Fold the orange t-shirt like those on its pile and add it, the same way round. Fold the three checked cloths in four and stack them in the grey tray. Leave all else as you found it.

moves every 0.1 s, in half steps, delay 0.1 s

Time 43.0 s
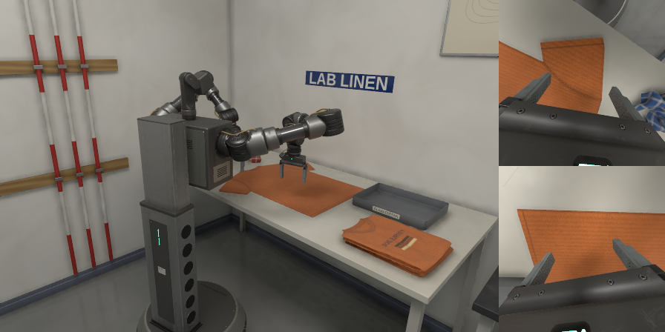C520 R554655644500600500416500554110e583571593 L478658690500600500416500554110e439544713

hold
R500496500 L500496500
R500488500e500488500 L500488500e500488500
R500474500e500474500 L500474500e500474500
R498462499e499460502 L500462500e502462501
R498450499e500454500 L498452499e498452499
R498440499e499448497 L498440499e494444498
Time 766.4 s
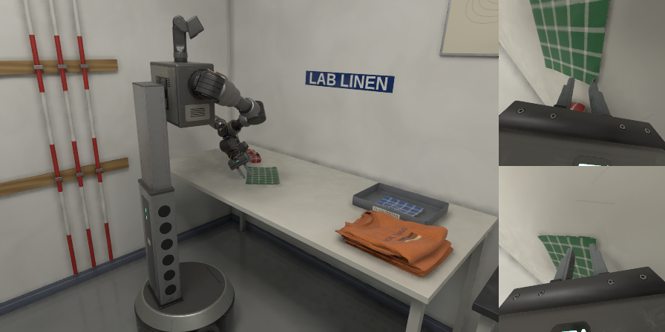C520 R498673705549587506413549496028e508578681 L500672771557582510419554524028e410589797

R525480503488462510500 L494476475506518507500
R533482503488460510500 L498476471505520508500
R537482503488460509503 L500478470505520508500
R543482505488462509500 L502480467505520508500
R547482505488462510500 L502480465505520508500e533484502
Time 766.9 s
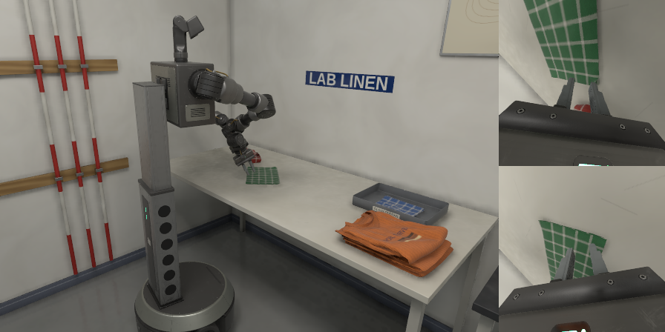C520 R505668706540591511416541465030e519569677 L498667765553585505421547538028e412585799

R552484504488460510500e562464452 L504482461505520508500e537484499
R554486503490460511500e560474445 L507484462505520508503e537486497
R554488503490460511500e553478447 L508488456505520508500e539490491
R550490503488460510500 L507488458505520508500
R545492504488460509500 L503492456505520508500
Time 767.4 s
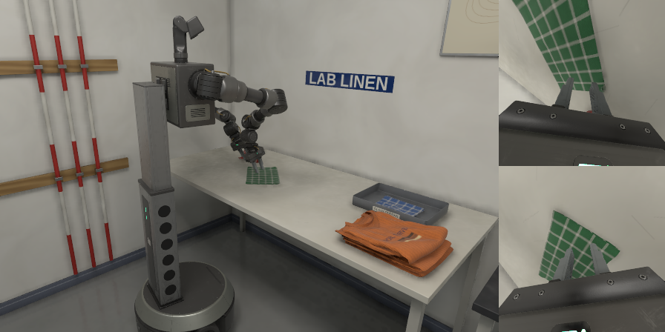C520 R517665707528595513428529437031e532561666 L499663756548588501425540553031e420582798

R541494504490460509503 L502494458507522509500
R535496502490464509500 L500500453509526510500
R533496502490468509500 L503498452510530512500
R530500500491470507500e513494481 L500502449510534514500
R532500501493472506500e509496488 L500500447510538514503
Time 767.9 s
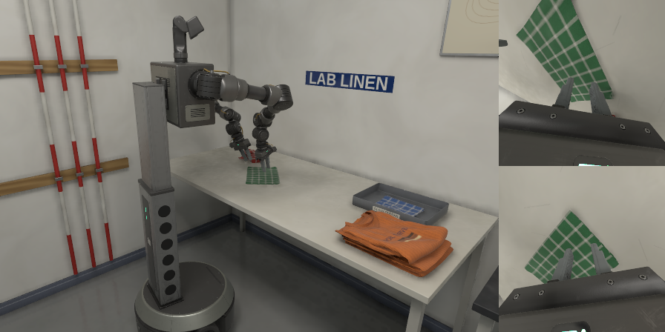C520 R527664708516598511451518415034e539555659 L500662744540592497437529572031e433581792

R530500500493472506500e508494490 L499502444512540515500
R530498500492474505500e505498491 L500500442512538515500
R528498500491474507500e507506488 L499502438512538515500
R528500500491474507500e504512489 L500500436512538515500
R528500500493472508500e503506492 L499504432513538516500
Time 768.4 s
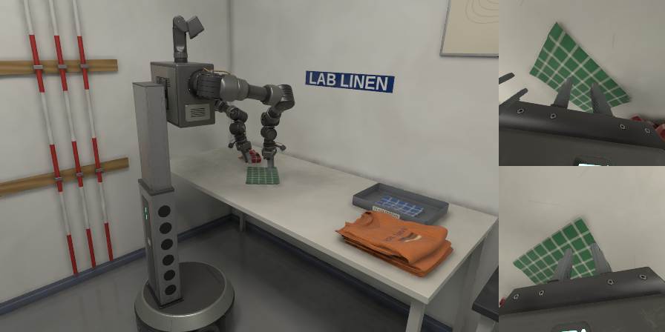C520 R533664708509599508468510406034e540555657 L500663732529596495458517589034e444579786

R525500501493472506500 L501500432512538515500
R523500500492474505500 L500502430512538515500
R522500499492474505500 L500502430512538515500
R521498501492476505500 L501502434512534515500
R519498501494478504500 L500502442510530512500e553488432
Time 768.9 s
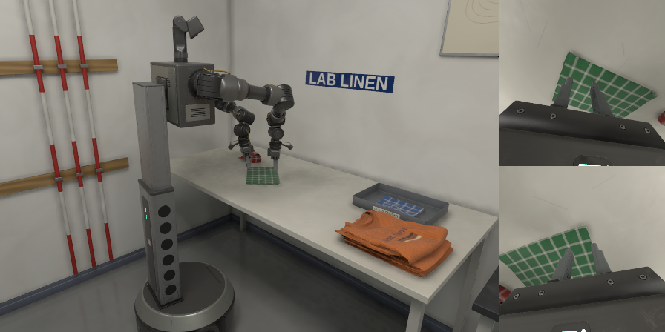C520 R539664707502600502491502400034e539555658 L500663714515599498489503599034e462577767

R513498500497484503500 L499500455507522509500
R509500499497490503500 L500500470504514506500
L500500487501508503500
L499500496
hold
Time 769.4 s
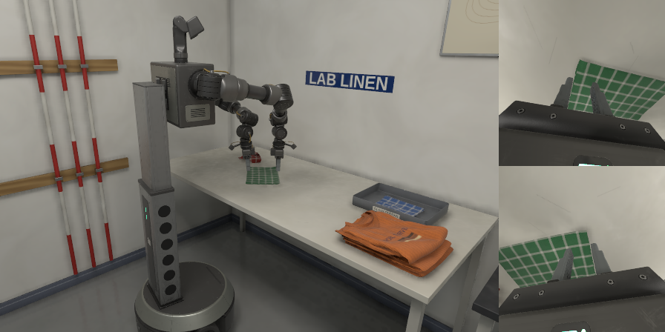C520 R541664707500600500499500400034e538555660 L500664708510599501501499600034e467575759

hold
hold
R499504497 L501506498
R499512497503500499500 L501512498502500501500
R498524495504500499500 L501524496504500499500
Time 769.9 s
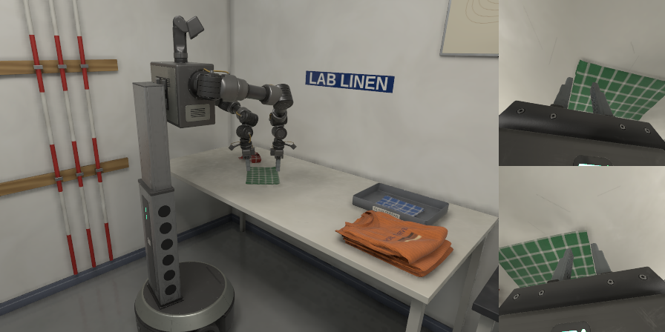C520 R541665707500600500499500400034e538555660 L500665708510599501501499600034e467576759

R499536491506500500497 L503534492508500501497
R498546487508502501500 L503546491511500500500
R500552489513502500500 L504550489511502500500
R499550491513502500500e506548462 L503548491511502500496
R498544495513500498500e505552463 L502544494511502500500
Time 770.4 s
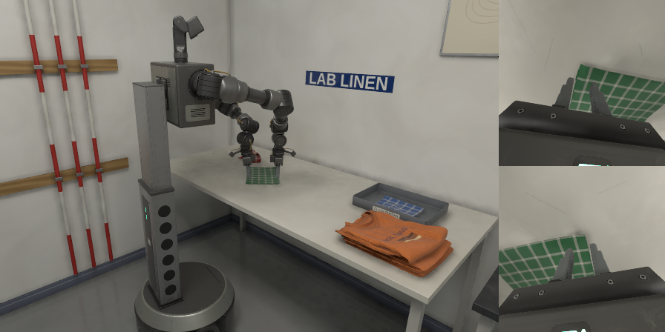C520 R541675705500600508498508400031e539564654 L500675706510599508502492600029e468581750

R499536497e498542476 L501536498
R500534500 L497534501504500499500
R499528502500500500497 L499528502
R499524502 L499524502
R500518500 L500518500
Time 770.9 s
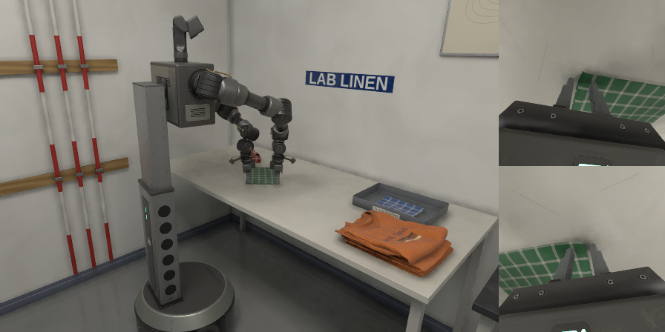C520 R541683705500599511498511401028e537571652 L500683706510599512502488599029e468585745

R500514500 L500512500
L501508498
hold
R498502499
hold
hold
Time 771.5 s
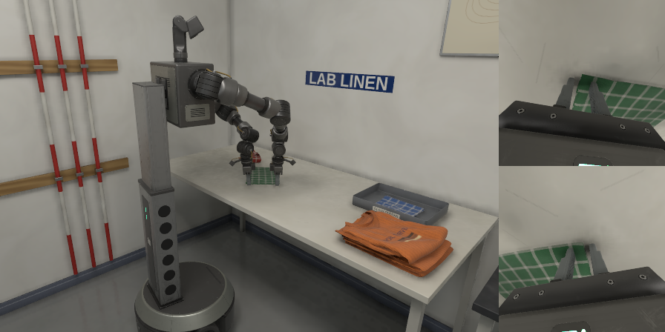C520 R541684705500599511498511401028e537573653 L500684706510599512502488599029e467586745

R499502502504500501496 L499502502503500499495
R499502504506500500491 L501502504504500499490
R499502508506500500500 L500502506506500500500
R501502509506502500494 L501500509506500500495
R500502511508502501500 L500500511506500500500
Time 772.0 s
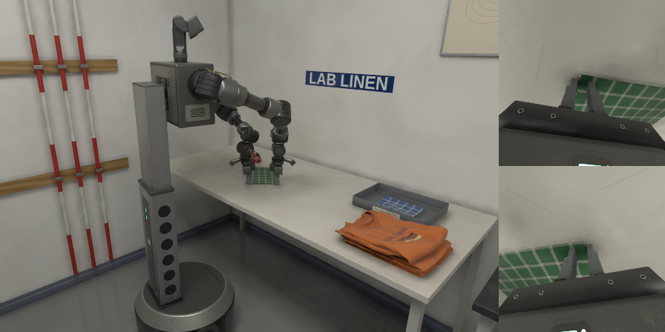C520 R541684706500599514498514401014e537573651 L500684706511598515502485599014e468586743

R502500507506500500493 L498500510506500500493
R501500509506500500493 L499500508504500499493
R500502506 L500500506503500499495
R499504504500500500500
L501500503
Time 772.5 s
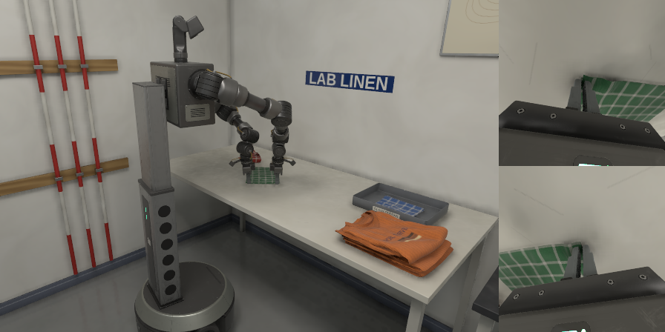C520 R541684707500598518498518402007e538573650 L500684708511598518502482598005e468586743

R499502502
hold
hold
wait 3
L500502500
R501500498
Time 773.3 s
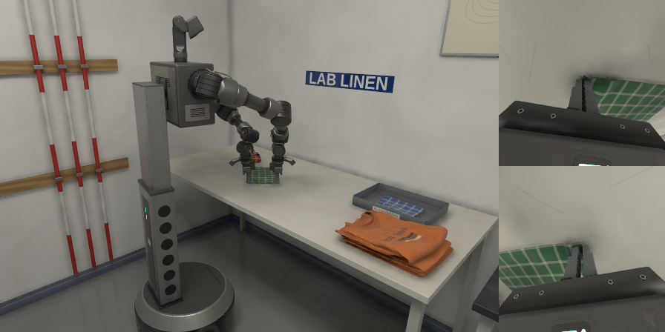C520 R541684708500598517498517402007e537573650 L500684708511598518502482598003e468586743

R501498498 L500500500
L500500500
R500498500 L500500500
R500496500 L500498500
R500490500 L500492500
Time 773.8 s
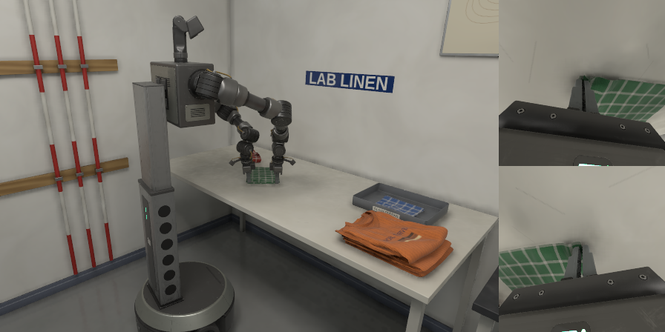C520 R541683708500599517498517402005e538573650 L500683708511598518502482598002e468586743

R500486500500500500495 L500488500
R500488500 L501490498
hold
hold
hold
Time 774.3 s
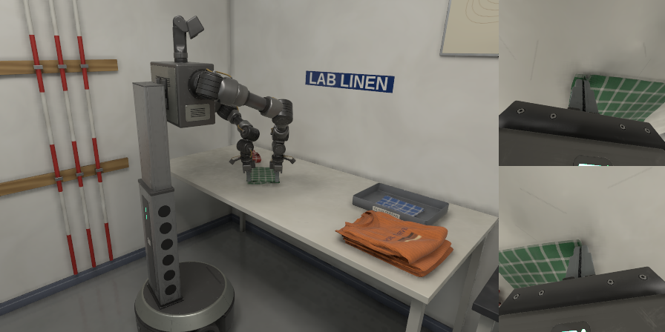C520 R541681708500599517498517401002e539571649 L501681708511598518502482598002e468585744

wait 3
L501500498499500502510
L501500498497500503507
L501500496496498505516
L503500497493498506500
L503502492493498508519
L502502494493500508500
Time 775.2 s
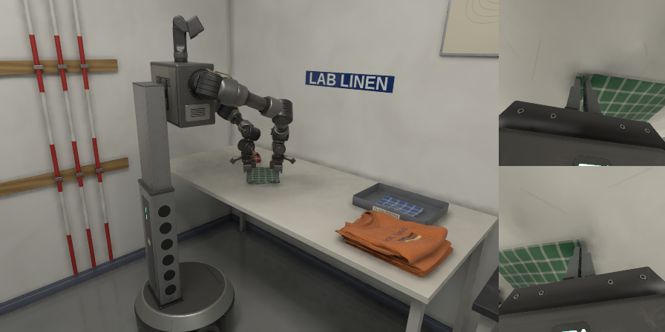C520 R541681708500599517498517401002e539571650 L501681707508599515502485599013e469585744

L500502494493500508505
L501502498493500508500
L501504498493498506500
L500508500
L498510499e501500496
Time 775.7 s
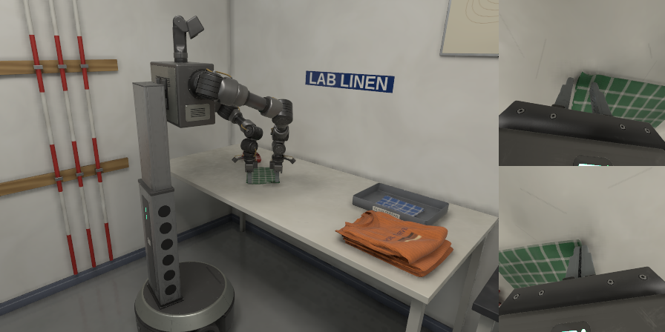C520 R541681708500599517498517401002e539571650 L501682706501600509502491600032e469585743

L498512499
L500512500
L500510500
L500508500
hold
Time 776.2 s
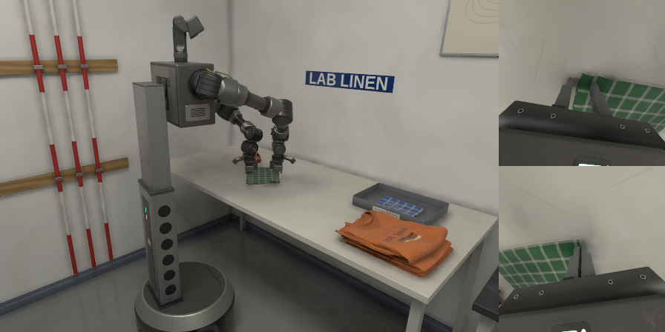C520 R541681708500599517498517402002e539571650 L501684706501600509502491600032e469585742

hold
L499504502502500501497
L501502504502500501493
L500502506504500499500
L499502508504500499497
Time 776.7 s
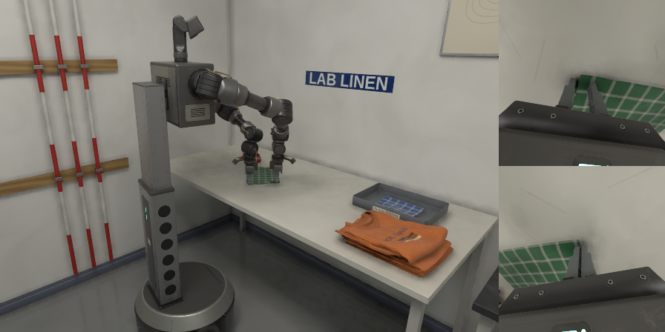C520 R541681708500599517498517402002e539571650 L501685706501600509502491600025e469585742

L499502508504500499500
L499502508504500499496
hold
L499502508502500501496
hold
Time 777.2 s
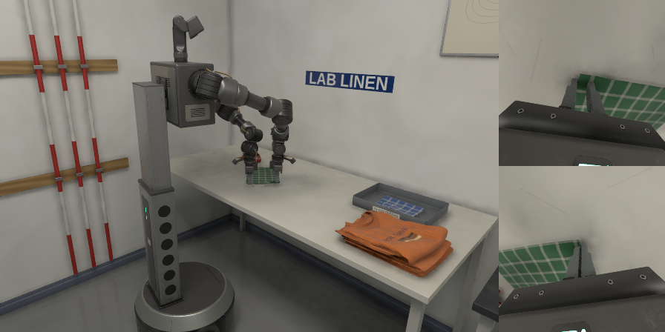C520 R541681707500599517498517402002e539571650 L501685708501599512502488599015e469585741

L499502508500500500493
L501502509501500498493
L499502508500500500495
L500502506
hold
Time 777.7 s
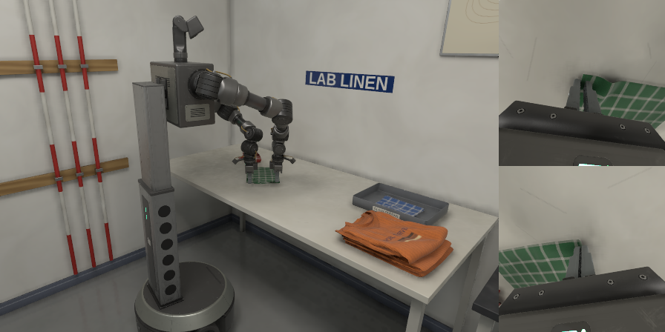C520 R540681708500599517498517402002e539571650 L501684709501599512502488599006e469585742

hold
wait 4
L497504503
hold
L499502504
L497502501
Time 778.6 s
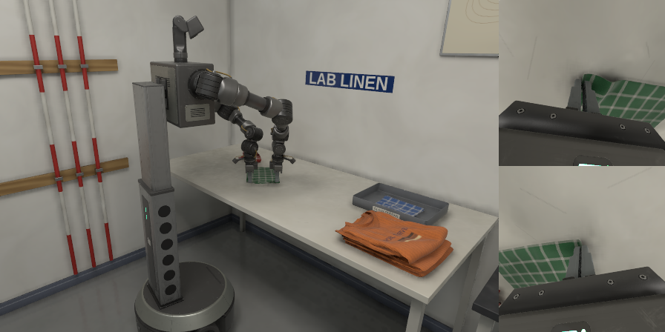C520 R541681708500599517498517402002e539571650 L501683709501599512502488599005e469584743

L497500501500500500490
L497494501
L498490499
L498492499
hold
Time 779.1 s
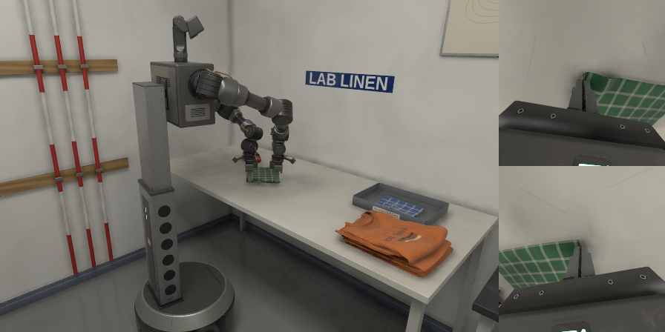C520 R541681708500599517498517402002e539571650 L501682710502599513502487599002e469584744

hold
hold
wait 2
R501494503500502500500 L499494502498502499500
R502486507497504501500 L500486506498504499500
R502470511493506502500 L502470518495506496500
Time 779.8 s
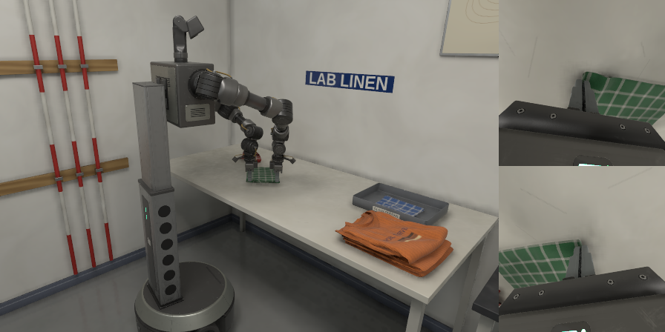C520 R541681708500599517497517402002e539571650 L501681710502599512502488599002e469583745

R500456517490508505500 L501456526493510495500
R499440521485512505500 L502440535490512492500
R498432523485514505500 L500432536490516492500e488452579
R495426519485514505500 L501426537490516492500
R493424512487516506500 L498424535491518495500
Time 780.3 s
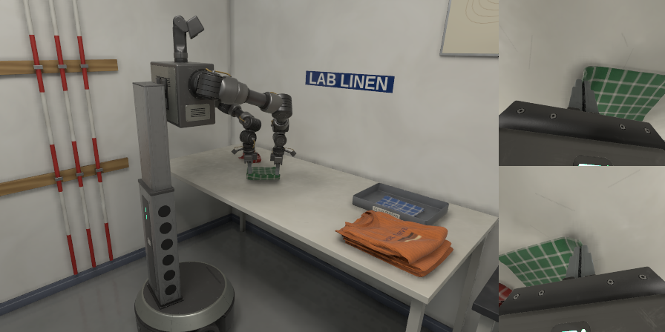C520 R541670712498600509490509401002e538564656 L502670715507600506510494599002e467577758

R490422509492518504500 L495422530495520496500e489440560
R487424506496522501500 L493422530499522497500e500422547
R486422503500522500500e517448489 L492422529500522500500e503416539
R485420501503524499500e518448485 L491422531502522501500e502412535
R484418496503522499500 L491420531502522501500e500408530
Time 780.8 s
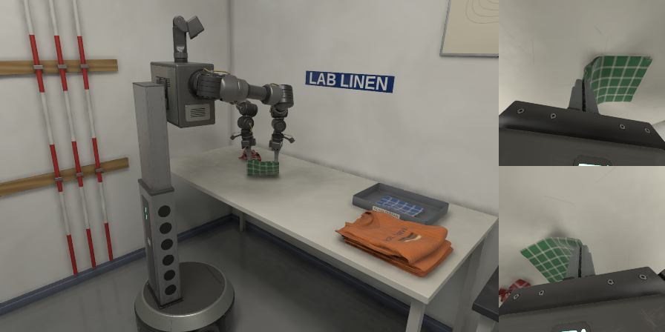C520 R538650714497600505473504404002e541550657 L501650724511599500527497596002e466557773

R481420495502524501500 L490418528503524499500
R479420494500522500500 L490418526503524499500
R478420496500522500500 L490420526503524499500
R477418498503522499500 L494420528502522501500
R478420496502524501500e505432493 L495420526502522501500e483406517
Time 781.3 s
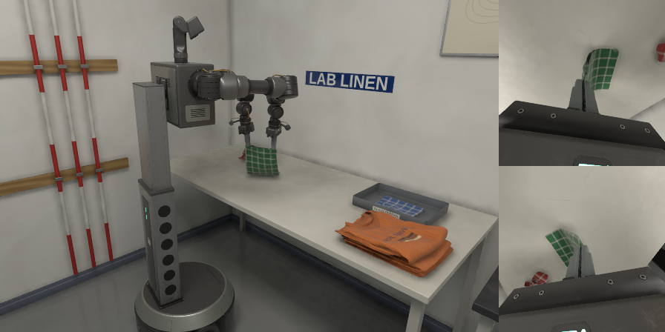C520 R534631713499600507456506411002e544540652 L499631730512599500545494589002e463540780

R478420496502526501500e499420497 L497418525502524501500e483402513
R478420496502526501500e494414500 L496418524504528501500
R476420496502528501500e493428495 L496420524504528501500
R475418497502528501500e489422496 L497420525502528501500
R475418497502528501500e487424495 L499420525502528501500e468432512
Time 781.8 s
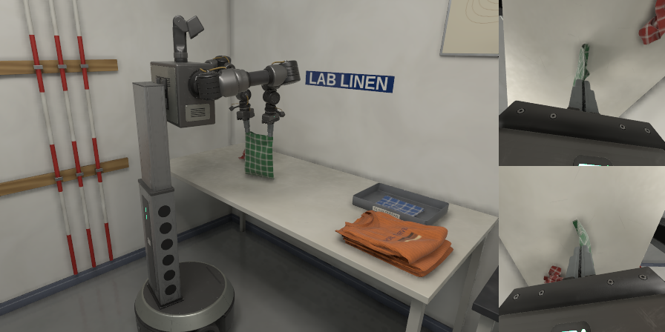C520 R529612713501600509437508422002e543521651 L498612736512599500562493578002e457520784

R474418497502526501500e486430493 L500418523502528501500e469418504
R472418496502528501500e484436492 L500418523504528501500e468418499
R472420494502528501500e479428492 L501418522502526501500e467428498
R477428494502524501500e477432492 L502428518502524501500
R478438496501520503500 L503438516502522501500
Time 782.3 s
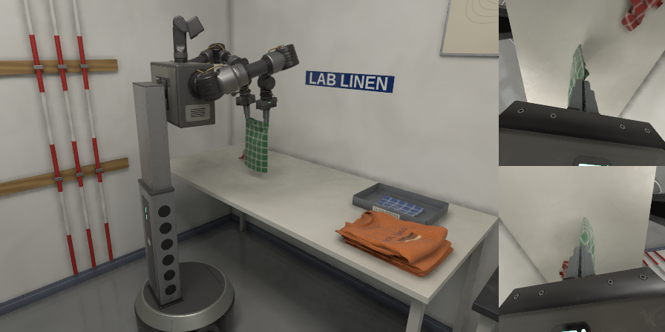C520 R523595712503599510423509437002e540508650 L498595741511599499577492563002e451506784

R484454498499516502500 L502456513502516501500
R492470499500510500500 L503470510502510501500
R498488499500504500500
L502494501500502500500
hold
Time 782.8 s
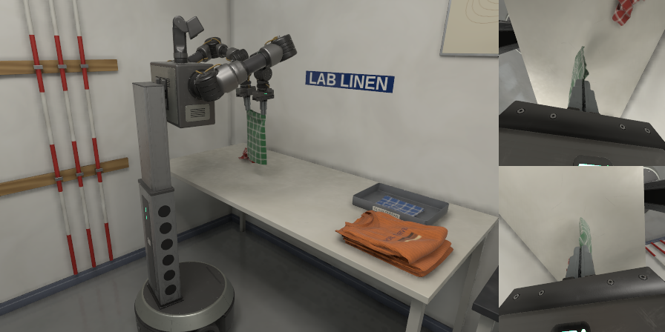C520 R520585711504599511416509446002e537500648 L498585744511599499584491554002e447499784

hold
hold
hold
hold
hold
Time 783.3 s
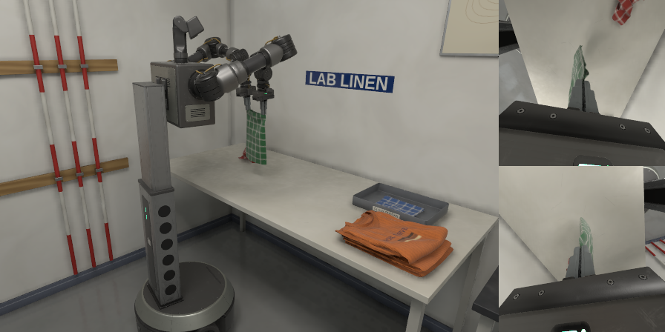C520 R520585711503599511416509446002e537500648 L498585744511599499584491554002e447499784

L500500500
hold
hold
B500500498
B500500492
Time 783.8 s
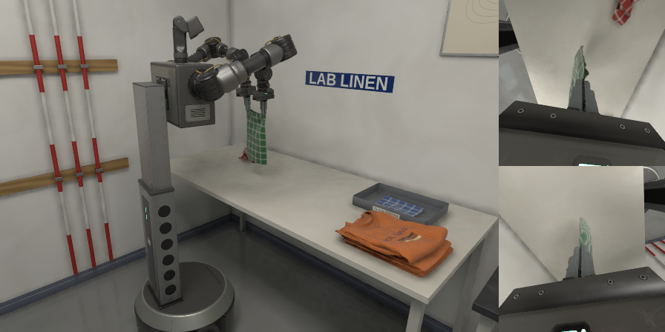C520 R520585711503599511416509446002e537500648 L498585744511599499584491554002e447499784

B500500483
B500500474
R502500494500502500500 B500500466
L504500495 B500500459
B500500452
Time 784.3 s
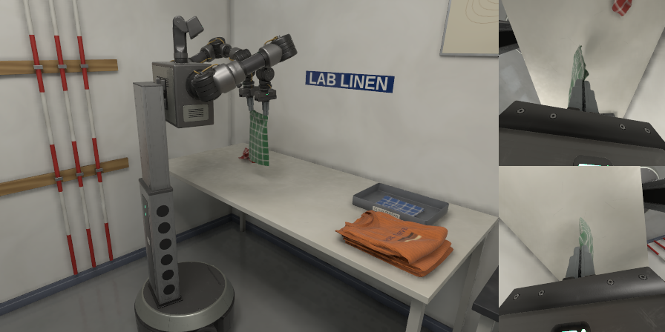C520 R523585704504599510413509452002e537500640 L504585738511599498587491548002e455499782

B500500445
B500500438
B500500432
B500500427
R499498496 B500500422
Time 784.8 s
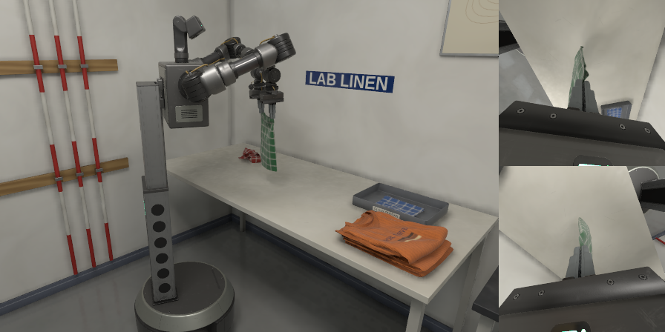C520 R530585681506599509405509471002e531500615 L519585718510599496595491530002e480499770

L499498496 B500500419
B500500415
B500500414
B500500412
B500500411
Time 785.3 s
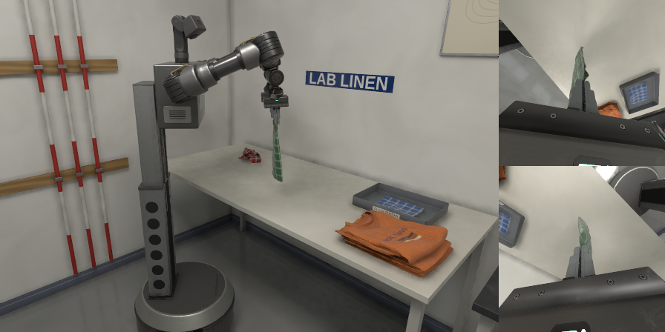C520 R532585640509599507400509502002e509500575 L533585679508599493600492498002e515499738

B500500412
B500500412
B500500412
B500500414
B500500418
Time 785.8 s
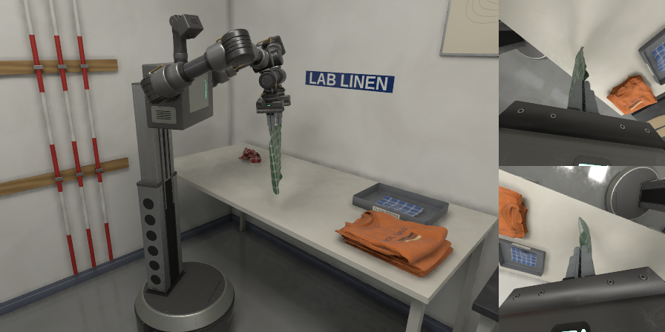C520 R523585607510599504405509530002e486500553 L535585644506599491595492470002e533499709

B500500423
B500500427
B500500432
B500500438
L501500503 B500500444
